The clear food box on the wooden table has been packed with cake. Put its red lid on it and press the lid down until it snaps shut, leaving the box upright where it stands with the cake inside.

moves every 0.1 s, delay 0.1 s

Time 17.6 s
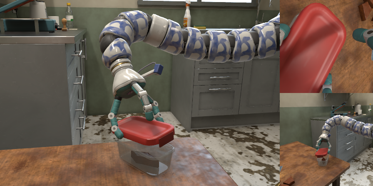C515 R503560397536573442432478430107t500433646i546526647m445534646e537514465

R502503499501499500500t500506501i503502500m505492501
R504510500503498501500t500505501i503502500m504494501
R503516501504498502500i504502500m504495501
R502517501t500504501i503502500m503496501
R502513500i503502500
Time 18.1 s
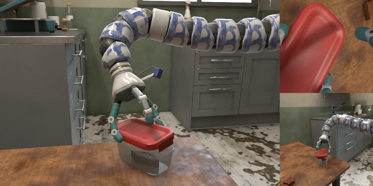C515 R503563397536575444434479428111t500432646i549528647m444533646e539507458

R501510500
R502507500t500504500m503496501
R504503500t500508501i497498500m507494501
R506500500t500512501i492495500m512491501
R508499500t500515501i487493500m517487501
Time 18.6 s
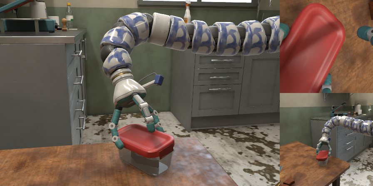C515 R504567397536575445434479428110t500433647i549528647m444534646e541510458

R507500500500500501500t500513501i490495500m515487501
R506502500499500503500t500509500i498499500m509488501e508509506
R505503500499500505500t500507500i505502500m505489501e510515512
R505506501498500507500t500506500i508504500m503491501e512519516
R505507500498500507500t500505501i507504500m503493501e512520517
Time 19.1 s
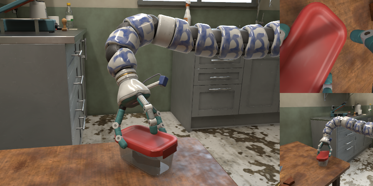C515 R506569398532577444435475428106t500433646i545526647m445534646e545514461

R504506500498500508500t500505501i506503500m503494501e511519518
R503505500499500506500t500504501i504503500m503495501e508516516
R503503500e505510511
Ri502502499m502496500e501504504
Rt500504500
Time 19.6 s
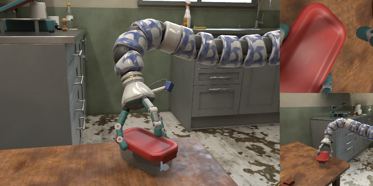C515 R507570398526578443437469429112t500432646i551530647m444534646e547519467

hold
Rm503495501
R501501500499500500500t500503501m503496501
Rt500501500m501499500
Rt500499500i501500500m499501500
Rt500497500i503502500m497501500
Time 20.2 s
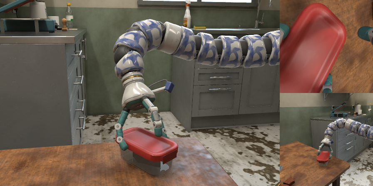C515 R507570398526577442437469429113t500432646i552530647m444535646e548519467

Rt500495500i505503500m495502500
Rt500485500i517509500m485507500
Rt500490501i517510500m482507499
Rm489504500
Rt500498500m498500501
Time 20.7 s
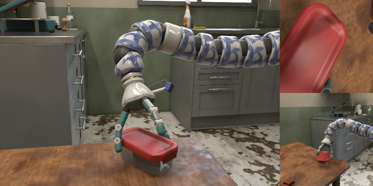C515 R507571398527577442437469429142t500419647i570541647m426543645e548520467

Rt500499500i501500500
Rm502499501
hold
R501497499m501499500
R501487499e498497504
R501478499501502500500e496495507
